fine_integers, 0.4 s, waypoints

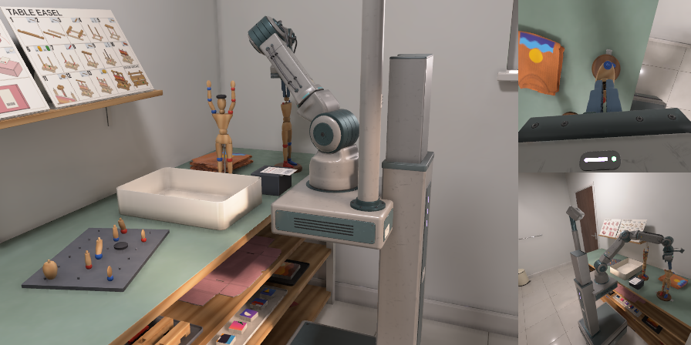R 414 -497 316, 6 -23 -97, -97 -25 0, 5. Base. Camera -362 1367 564, 42 -86 -27, -90 -43 -3
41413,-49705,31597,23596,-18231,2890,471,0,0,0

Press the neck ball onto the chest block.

41429,-49669,31735,23666,-18282,2734,0,-1,0,-2
